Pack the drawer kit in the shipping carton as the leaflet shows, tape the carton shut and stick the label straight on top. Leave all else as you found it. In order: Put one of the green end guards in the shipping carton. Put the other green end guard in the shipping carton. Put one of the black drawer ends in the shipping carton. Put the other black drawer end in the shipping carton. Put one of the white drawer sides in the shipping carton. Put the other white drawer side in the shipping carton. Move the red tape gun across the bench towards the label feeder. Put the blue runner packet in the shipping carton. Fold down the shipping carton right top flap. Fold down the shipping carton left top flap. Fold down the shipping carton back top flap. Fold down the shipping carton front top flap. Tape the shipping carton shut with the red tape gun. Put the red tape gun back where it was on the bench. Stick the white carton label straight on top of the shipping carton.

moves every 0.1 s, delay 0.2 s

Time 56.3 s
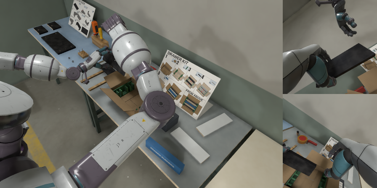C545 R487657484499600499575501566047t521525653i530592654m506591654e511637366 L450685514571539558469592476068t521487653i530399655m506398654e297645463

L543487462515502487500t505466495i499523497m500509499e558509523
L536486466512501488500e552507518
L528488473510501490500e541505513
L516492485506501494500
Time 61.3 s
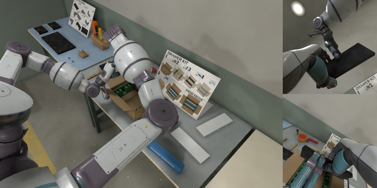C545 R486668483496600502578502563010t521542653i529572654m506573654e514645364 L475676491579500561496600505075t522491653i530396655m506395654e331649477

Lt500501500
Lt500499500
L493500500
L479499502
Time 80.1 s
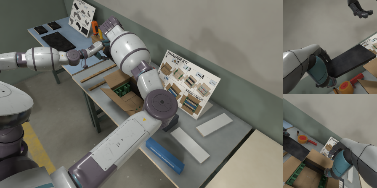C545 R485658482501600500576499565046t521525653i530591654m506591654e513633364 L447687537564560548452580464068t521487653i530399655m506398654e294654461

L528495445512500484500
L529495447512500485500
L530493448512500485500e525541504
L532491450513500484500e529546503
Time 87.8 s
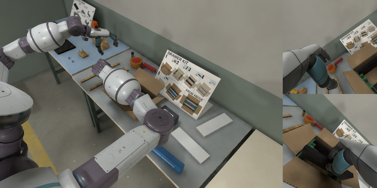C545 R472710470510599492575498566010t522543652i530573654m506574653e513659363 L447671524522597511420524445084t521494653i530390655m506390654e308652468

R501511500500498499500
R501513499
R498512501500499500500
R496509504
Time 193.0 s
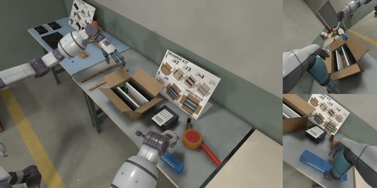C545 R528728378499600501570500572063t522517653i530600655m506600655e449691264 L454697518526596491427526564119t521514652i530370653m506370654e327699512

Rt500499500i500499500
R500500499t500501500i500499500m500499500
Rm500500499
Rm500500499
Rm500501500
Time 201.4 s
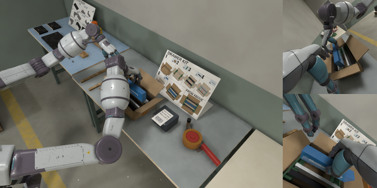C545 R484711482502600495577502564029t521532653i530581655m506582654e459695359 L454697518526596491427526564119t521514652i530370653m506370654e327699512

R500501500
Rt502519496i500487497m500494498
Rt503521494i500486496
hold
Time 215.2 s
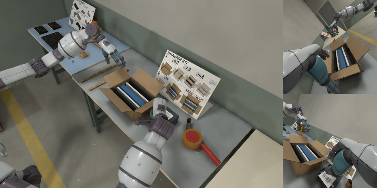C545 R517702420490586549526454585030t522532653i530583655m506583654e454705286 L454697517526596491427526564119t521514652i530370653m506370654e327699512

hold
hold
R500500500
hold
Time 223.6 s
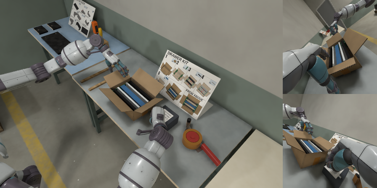C545 R515719422487586550525454585000t521550653i530565655m506562654e450713286 L458715516526596491427526564119t521514652i530370653m506370654e327707509

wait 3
R492500508
R485498517 L501500498
R480493524e504498507 L507499490
R480486524 L514497482
R480483524 L520491478502502501500
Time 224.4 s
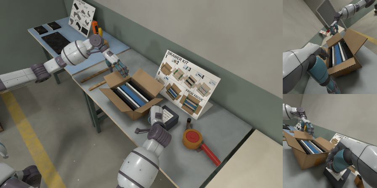C545 R512719425487586550525454585000t521549652i530564654m506563654e450714287 L458715515526596491427526564119t521514652i530370653m506370654e327707509

R479486525 L523486479503502502500
R478490527 L525484482503503503500e527480494
R477493527 L527487482503503503500t500498501e529479493
R477497527 L528491481503504503500e531480490
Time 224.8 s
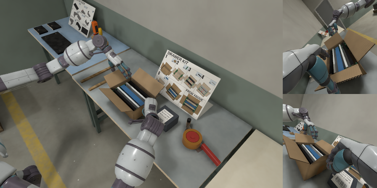C545 R504713434487586550525454585000t521549652i530564654m506563654e453712291 L464711508524597492428523565119t521516651i530370653m506370654e334705507

R478502528 L530496479503504503500t500495502
R479507527 L531502480503504503500t500493502
R479512526 L530506481504504503500
R480517524 L528510482504504503500t499497501
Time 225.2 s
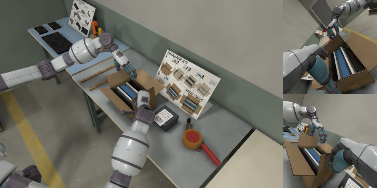C545 R495712445488586550525454585000t521549652i530563654m506563654e454713298 L475707500519598495430517570119t522516651i530370653m506370654e346697503

R482522521 L526512483505504503500
R486526516 L522518483504503504500
R491526511t503514495i499491496m500496498 L519522485504503503500
R495519506t505527489i499482492m500492496 L514524488503503502500t498495501
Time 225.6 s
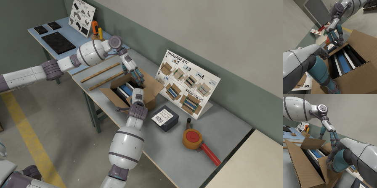C545 R488717455488586550525454585000t520549652i530564654m506563654e453717303 L486710493514599499434510574119t522515652i530370653m506370654e359692496

R499510503t505530486i499479490m500491495 L509524492502503502500
Rt505530486i497477490m501490495 L505523495502502501500t498494502
Rt504524490i496480492m501492497 L504521496501502501500t498494502
Rt505520492i499482493m501494498 L503515498
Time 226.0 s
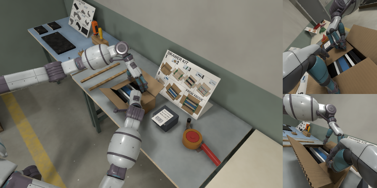C545 R485723458488586550524453585000t520554651i533562654m505561653e452721305 L491718488510599504436504577119t522515651i530370653m506370654e365691490

Rt505516494i499484494m501495498 Lt497495501
Rt504512496i500487495m501497499 L500503501500500499500
Rt504508497i501490496m500498499
Rt503503499i501495498m499500500 Lt499497501
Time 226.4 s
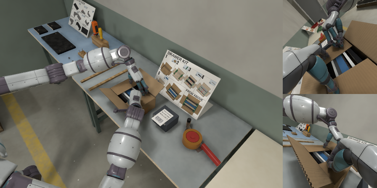C545 R485723458488586550524453585000t519553652i528563655m506561653e452721305 L492724486509600505437501578119t521513652i530370653m506370654e367692488

Lt500498501
hold
Rm501500500
L501503501t501498500
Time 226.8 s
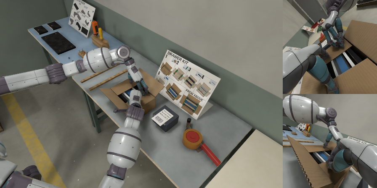C545 R485723458488586550524453585000t519551652i530561654m505561653e452721305 L492724486509599506437501578119t520512652i530370653m506370654e366692488

L501506501t501499500
Rt503503500i500499499m500501500 L500508501
Rt503504500i500499499 L500508501
R501501500500500500500t503505499i500498499 L501501501500500500500
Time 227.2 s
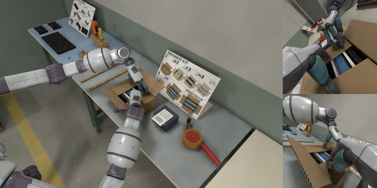C545 R485723458488586550524453585000t519551652i530561654m506562654e452721305 L492725486509599506437501578119t521514652i530370653m506370654e366693488

Rt503504499i499499499 Lt501498501
Ri499499499
R501502500t503505499i499498499 L499502501499500500500
Rt503506498i500497498m500499499
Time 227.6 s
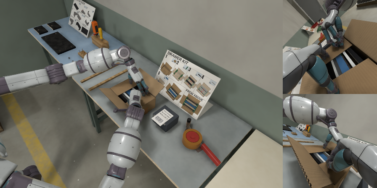C545 R485723458488585551524453585000t519551653i530561654m506563654e452720305 L492725486509599506437501578119t521514652i530370653m506370654e367693488

Ri500498498 Lt501498500
Rt503505498i501499499
Rt502500500i501502500m500501501
Ri501503500
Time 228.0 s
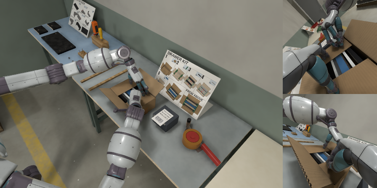C545 R485723458488585550524453585000t519551652i530561654m506563653e452721305 L492725486509599506437501578119t521513652i530370653m506370654e366693488

Rt501500499i500503500
Rt501499500i500503500 Lt502497501
Ri501503500
Rt501500500i501503500 Lt502496501
Ri501503500 Lt502495501
hold
Ri501504500
Ri501504500
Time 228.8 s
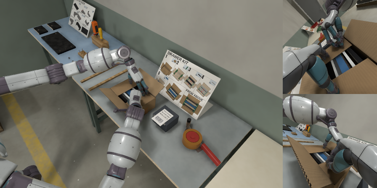C545 R485723458488585551524453585000t519550652i531561654m506563654e452721305 L492725487509599506438501578119t522512651i530370653m506370654e367693488

Rt501499499i500504500
Ri500504500
Ri501504500
Ri501504500
Ri501504500
Ri501504500
Ri501505500
Lm500499500
Rt501508498i500498498m500497498
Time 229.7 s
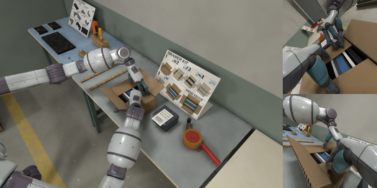C545 R485723458488585550524453585000t519549651i531561654m506563654e452721305 L492725487509599506438501578119t522510652i530370653m506370654e367693488

Rt502514496i499488496m501493497
Rt502509498i498490498m500495498
Rt501503500i498495499m500497499 Lm501499500
Rt501501501i497497499m500498500
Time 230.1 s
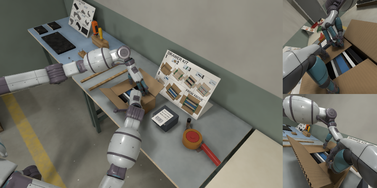C545 R485723458488585550524453585000t520553650i533562654m506562654e452721305 L492724486509599505438501578119t522510652i530370653m506370654e366693488

Rt502503500
hold
Ri499500499m500500499 Lm499500500
Ri499497499m500499499
Ri499499499m500500499 Lt500499500m499501500
Rt503505499i500498498
Rt503506499i500497498
Rt503507499i500497498m500498499
Ri499497498
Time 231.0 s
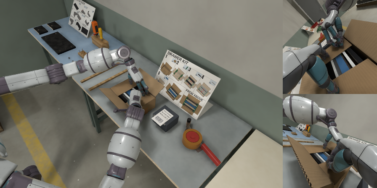C545 R485723458488585550524453585000t519551652i530561654m506563654e452721305 L492725486509599506438501578119t522510652i530370653m505370654e367693488

Rt503505499i499498499m500499499
Rt502501500i500501500m501500500
Rt502499500i501503500m500501500 Lt501498500
hold
Ri501502500
Rt502500500i500502500 Lt501498501
Ri500502500m500499500
Ri500502500
Rt501500500i501502500
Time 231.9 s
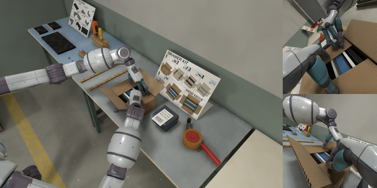C545 R485723458488585550524453585000t519551652i531562655m505564655e452721305 L492725486509599506438501578119t522510652i530370653m505370654e367693488

Rt501499499i501503500
Ri501503500
Ri500503500 Lt500498500
Ri500503500
Lm501500500
hold
Ri501504500
Rt501500500i501504500
Ri501504500
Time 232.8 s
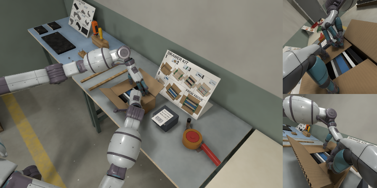C545 R485723458488585550524453585000t519550651i532561654m505563655e452721305 L492725486509599506437501578119t522509652i530370653m505370654e366693488

Ri501504500
Ri501504500 Lm499500500
Ri501504500
Ri500504500
Ri500504500
Lm500499500
Ri501504500
Ri501504500
Rt500499500i501504500
Ri501505500 Lm501500500
hold
Rt501506498i500498498m501497498
Rt502513496i499489496m501493497
Rt502509498i499491498m501495498
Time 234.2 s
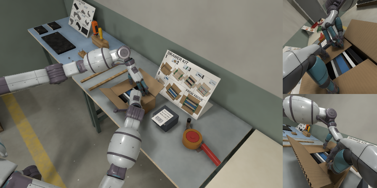C545 R485723458488585550524453585000t519550651i532565654m505563655e452721305 L492725486509599505437501578119t522509652i530370653m506369654e366693488

Rt501503500i498496499m500497499
Rt501502500i498497499m500498499
Rt502503500i498497499
Ri499496499
R498491498
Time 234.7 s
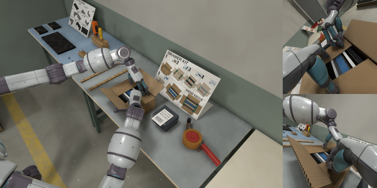C545 R485723458488585551524453585000t519551651i531562654m506562654e452721305 L492725486509599505437501578119t522509652i530370653m506370654e366693488

R493478495500500499500t502504499i499498498m500500499
R481469485500500497500t502505499i499498498
R467471474500500496500t503507499i499497498m500499499 Lm499500500
R458475466499501495500t503507499i499495498
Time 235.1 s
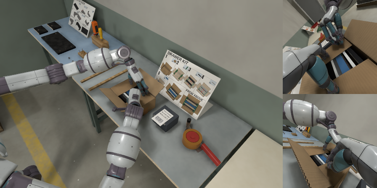C545 R484720457488586550524453585000t519551652i531562655m506563654e452719304 L492725486509599505437501578119t522509652i530370653m506370654e366693488

R456476464499501495500t503507498i499494498m500497499
R455476465500500494500t503508497i499493497
R456478466500500494500t503507497
R458491468499500494500t502499500i500498499m500499499e493484463
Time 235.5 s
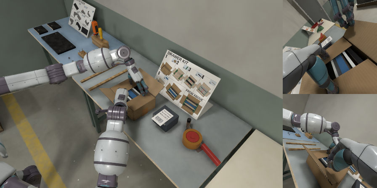C545 R467707444496587550522452585000t519553652i530565655m506564655e451715291 L492724486509599505438502578118t522509652i530370653m506370654e366693488

R463509471499500494500e488492464 Lt501499500
R475530480499500494500t502499500i500499500e484504472
R490545492499500495500e484514484 Lt501500500m500500501
R507536507499500496500e493513501
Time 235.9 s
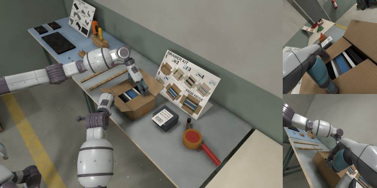C545 R451706431505587550518450585000t519552652i530565654m505564654e447710276 L492724486509599505438502578118t522509652i530370653m505370654e366693488

R520515518
R526492523
R526482522
R527482522m500502501
